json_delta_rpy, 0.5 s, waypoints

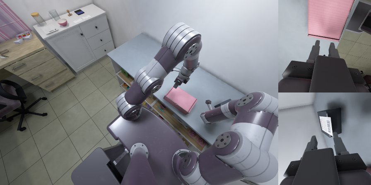R 534 -260 131, 80 -41 -43, -40 16 -90, 49. L 455 100 172, 0 0 -100, -100 -5 0, 30. Base. Camera -12 44 787, 32 32 -89, 70 -71 0

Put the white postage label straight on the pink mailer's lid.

{"right": {"position": {"x": 4.3, "y": -2.0, "z": -6.8}, "rotation": {"roll": 1.5, "pitch": -1.6, "yaw": -6.2}}, "left": {"position": {"x": -0.2, "y": 0.2, "z": -0.1}, "rotation": {"roll": 0.0, "pitch": 0.1, "yaw": 0.0}}}
